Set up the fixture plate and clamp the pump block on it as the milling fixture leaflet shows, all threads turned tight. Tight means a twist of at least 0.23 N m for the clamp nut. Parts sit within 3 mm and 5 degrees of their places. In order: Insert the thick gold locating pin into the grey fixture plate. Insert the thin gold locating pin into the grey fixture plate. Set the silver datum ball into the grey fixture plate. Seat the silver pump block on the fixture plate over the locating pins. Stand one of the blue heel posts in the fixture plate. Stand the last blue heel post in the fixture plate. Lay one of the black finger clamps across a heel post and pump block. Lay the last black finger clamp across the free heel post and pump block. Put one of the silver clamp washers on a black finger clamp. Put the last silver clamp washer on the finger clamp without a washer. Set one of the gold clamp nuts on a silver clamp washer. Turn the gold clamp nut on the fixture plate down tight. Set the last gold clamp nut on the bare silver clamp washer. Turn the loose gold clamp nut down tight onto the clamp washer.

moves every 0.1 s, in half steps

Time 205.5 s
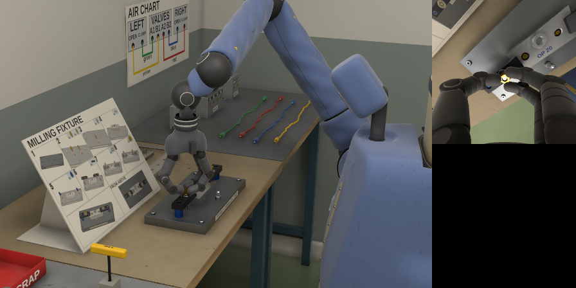C519 R481675649500600501593500538005t500484659i515511660m485510660e535562746

R502502501500598500500e469528516
R502502501500596500500
R502502501500592500500e484514506
R502502499500588500500
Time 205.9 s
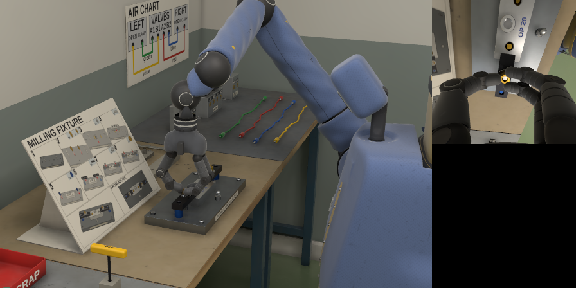C519 R481675649500600500595500468005t500484659i515511660m485511660e530566749

R504502499500588500500e481516507
R502502499500594500500
R504502499500598500500
R504500499500600500500e473526507
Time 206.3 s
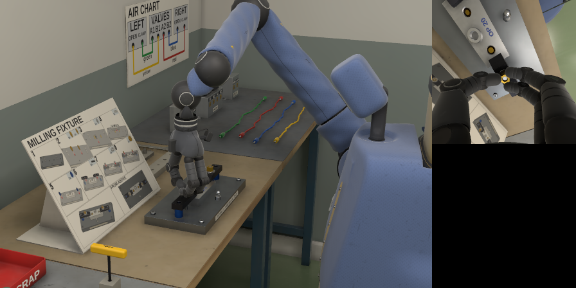C519 R481675650500600500551500414005t500484659i515511660m485510660e525571752

R504502499501598498500
R505502497502598501500e476524504
R503502497502600501500
R503500497500598500500e476522504
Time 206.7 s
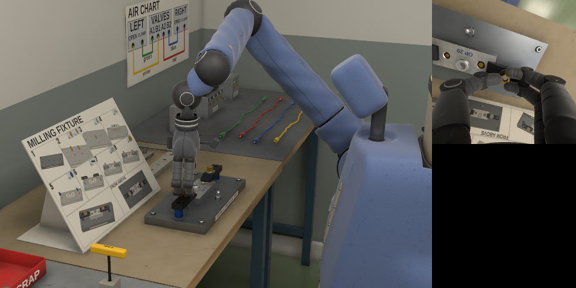C519 R482675650500600501479501402004t500484659i515511660m485511660e520576753

R503500497500596500500
R503500497500588500500e487512501
R501502496501572498500e512488493
R501500496500550500500e525472490
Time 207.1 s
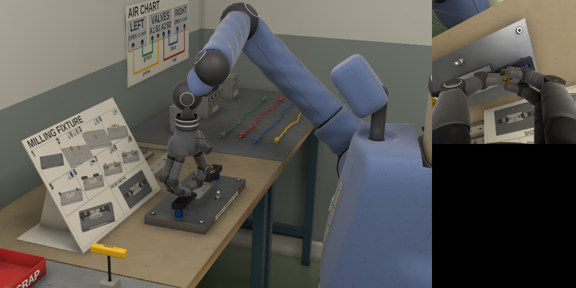C519 R482675650500600501425501434004t500484658i515511659m485510660e519577753

R501500496500524500500
hold
Ri500497499m500497498
Rt500505497i500496499m500496498
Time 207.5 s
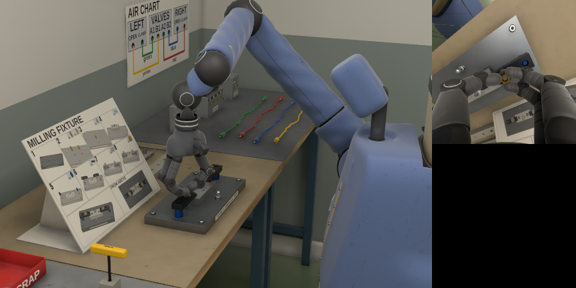C519 R482675650500600501418500443004t500484658i515511659m485510660e521575753

Rt500503499i500498500m500498499e505496497
Rt500501500i500499500m500499500e512490495
R501500496500500500500t500499500i500502500m500501500e514486493
Rt500497500i500503500m500503500e514484493
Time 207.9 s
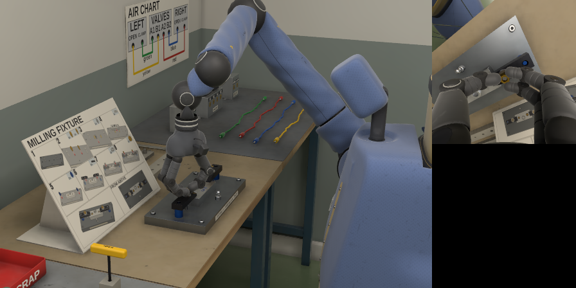C519 R482675650500600500418500443006t500482659i515512660m485511660e524573752

R501500496500484500500t500496500i500505500m500505500
R501498498500446500500t500494500i500508500m500510500e521480491
R502498501502414501500t500492500i500509500m500511500
R502496499500408500500t500496500m500508500
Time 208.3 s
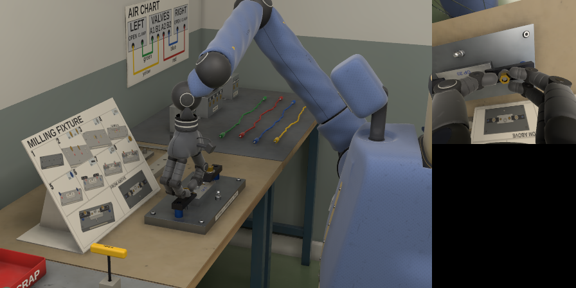C519 R482675650500600501451501413022t500475659i515520660m485520660e528568750

R501498498500412500500t500499500
R498500499500414500500m500501500
R501498498500408500500
R501498496500404500500
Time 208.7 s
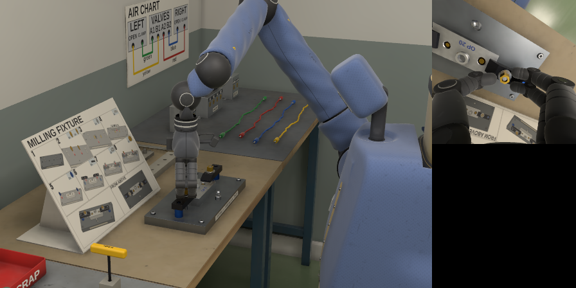C519 R481675650500600501516501401025t500475659i515522660m485523660e532565748

R501498496500402500500
R501498498500402500500e528476483
R501498498500400500500
R501498496499398502500e530476479
